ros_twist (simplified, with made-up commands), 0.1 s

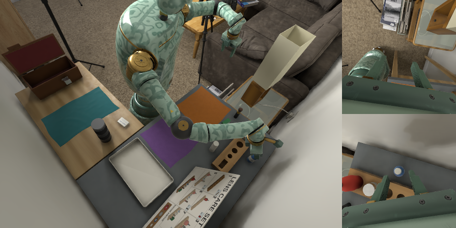R 708 -288 122, 43 5 -90, 11 -99 0, 47. L 422 281 178, 5 9 -99, 89 -45 0, 60. Base. Camera 394 -741 935, -15 51 -85, 93 37 6

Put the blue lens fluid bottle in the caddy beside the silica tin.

right_twist: {linear: {x: 0.041, y: 0.017, z: -0.106}, angular: {x: -0.07, y: -0.09, z: 0.00}}
right_gripper: {position: 0.034}
left_twist: {linear: {x: 0.000, y: 0.000, z: 0.000}, angular: {x: 0.00, y: 0.00, z: 0.00}}
left_gripper: {position: 0.060}
cmd_vel: {linear: {x: 0.000, y: 0.000}, angular: {z: 0.00}}
